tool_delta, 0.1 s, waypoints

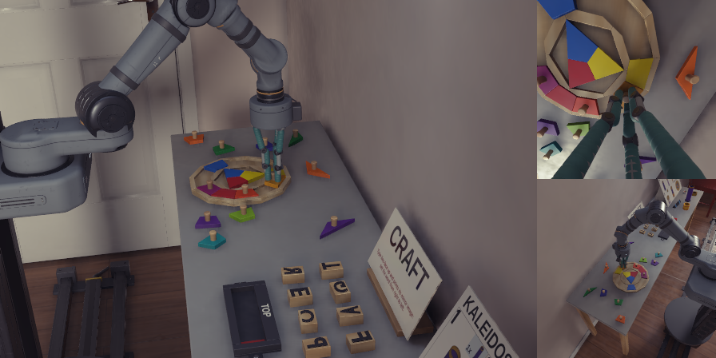R -22 837 1709, 0 100 0, 43 0 90, 14. Base. Camera 872, -2 44 90, 100 4 0

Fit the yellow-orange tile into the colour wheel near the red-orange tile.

R500500504500500499486 B500500500
